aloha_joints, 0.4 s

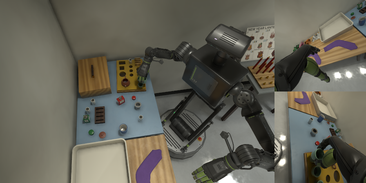R joints -35 21 51 139 67 -87 -30, 230 -373 133, 1 0 -100, 93 36 1, 37, tips 15 18 125, 24 68 125, 6 70 125, -10 42 56, -22 42 51. L joints 47 69 -16 117 78 -91 17, 434 338 344, -1 1 -100, -96 29 1, 96, tips 15 12 123, 21 -106 124, 4 -106 125, -13 -107 122, -28 -104 102. Torso joints 461. Base. Camera 773 257 1236, -33 -43 -84, -80 60 0
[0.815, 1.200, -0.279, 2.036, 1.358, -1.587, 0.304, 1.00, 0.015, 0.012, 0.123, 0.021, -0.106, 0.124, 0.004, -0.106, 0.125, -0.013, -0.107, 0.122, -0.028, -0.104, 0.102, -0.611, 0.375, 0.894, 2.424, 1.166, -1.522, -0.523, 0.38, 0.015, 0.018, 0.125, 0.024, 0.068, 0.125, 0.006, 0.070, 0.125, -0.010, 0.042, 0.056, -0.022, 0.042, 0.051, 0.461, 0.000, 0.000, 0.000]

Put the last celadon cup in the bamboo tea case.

[0.814, 1.200, -0.279, 2.037, 1.357, -1.587, 0.304, 1.00, 0.015, 0.012, 0.123, 0.021, -0.106, 0.124, 0.004, -0.106, 0.125, -0.013, -0.107, 0.122, -0.028, -0.104, 0.102, -0.673, 0.302, 1.170, 2.316, 1.169, -1.498, -0.459, 0.23, 0.015, 0.033, 0.122, 0.023, 0.062, 0.124, 0.006, 0.063, 0.123, -0.011, 0.042, 0.056, -0.021, 0.041, 0.052, 0.461, 0.000, 0.000, 0.000]
